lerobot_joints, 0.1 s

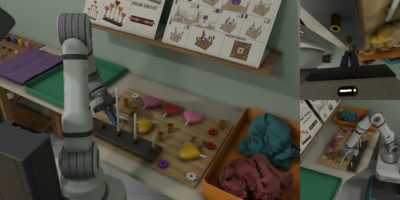R joints -28 22 125 -29 75 159, 366 43 876, -28 -68 -67, 93 -38 0, 9. Torso joints 391. Base. Camera -497 -480 1685, 75 33 -57, 41 -91 2
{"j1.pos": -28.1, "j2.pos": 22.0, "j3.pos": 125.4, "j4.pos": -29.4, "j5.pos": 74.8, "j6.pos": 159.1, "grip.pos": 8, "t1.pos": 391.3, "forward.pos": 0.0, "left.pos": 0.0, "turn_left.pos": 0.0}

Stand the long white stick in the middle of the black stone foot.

{"j1.pos": -28.1, "j2.pos": 22.7, "j3.pos": 125.5, "j4.pos": -29.5, "j5.pos": 74.0, "j6.pos": 159.6, "grip.pos": 0, "t1.pos": 391.3, "forward.pos": 0.0, "left.pos": 0.0, "turn_left.pos": 0.0}
